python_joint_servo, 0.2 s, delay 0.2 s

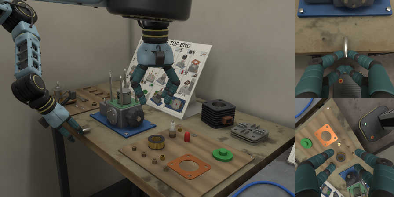R joints 82 57 -89 109 -95 86 87, 451 -226 194, 0 1 -100, -83 56 1, 42, tips 19 -29 131, 19 29 131, -19 28 131, -19 -29 131. L joints 72 21 -130 114 -163 73 33, 365 69 1, 54 -2 -84, -3 -100 0, 6, tips 19 13 130, 19 -9 130, -19 -4 131, -19 6 131. Torso joints 840. Base. Camera 42 -682 412, 61 71 -34, 76 -65 0
right.servo_j([1.432, 0.998, -1.551, 1.908, -1.666, 1.494, 1.510])
right.gripper.move(0.042)
right.move_thumb(0.019, -0.029, 0.131)
right.move_index(0.019, 0.029, 0.131)
right.move_middle(-0.019, 0.028, 0.131)
right.move_ring(-0.019, -0.029, 0.131)
left.servo_j([1.249, 0.369, -2.274, 1.989, -2.837, 1.279, 0.569])
left.gripper.move(0.006)
left.move_thumb(0.019, 0.013, 0.130)
left.move_index(0.019, -0.009, 0.130)
left.move_middle(-0.019, -0.004, 0.131)
left.move_ring(-0.019, 0.006, 0.131)
torso.move(0.840)
base.move(0.000, 0.000, 0.000)

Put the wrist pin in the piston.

right.servo_j([1.431, 0.998, -1.551, 1.908, -1.666, 1.494, 1.509])
right.move_thumb(0.019, -0.028, 0.131)
right.move_middle(-0.019, 0.029, 0.131)
left.servo_j([1.355, 0.394, -2.190, 2.033, -2.695, 1.283, 0.483])
left.gripper.move(0.000)
left.move_thumb(0.019, 0.001, 0.125)
left.move_index(0.019, 0.010, 0.120)
left.move_middle(-0.019, 0.017, 0.118)
left.move_ring(-0.019, -0.015, 0.119)
